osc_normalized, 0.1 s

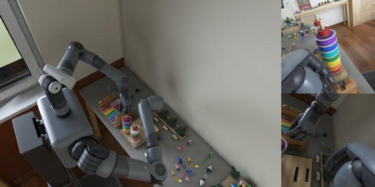R 507 28 267, 0 -14 -99, 35 93 -13, 43, tips 16 17 123, 26 76 125, 6 77 124, -15 77 121. L 395 215 117, -37 -7 -93, -20 98 0, 11, tips 17 -31 123, 24 -58 125, 6 -58 125, -14 -58 120. Camera 68 -662 1479, 29 55 -78, 88 -48 -1

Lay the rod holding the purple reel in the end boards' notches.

[0.000, 0.000, 0.000, 0.000, 0.000, 0.000, 0.11, 0.000, 0.000, 0.000, 0.000, 0.000, 0.000, 0.000, 0.000, 0.000, 0.000, 0.000, 0.000, 0.001, -0.004, 0.123, -0.007, 0.001, 0.007, 0.30, 0.000, 0.036, -0.001, 0.007, -0.041, -0.003, 0.000, -0.039, -0.003, -0.004, -0.021, 0.000]
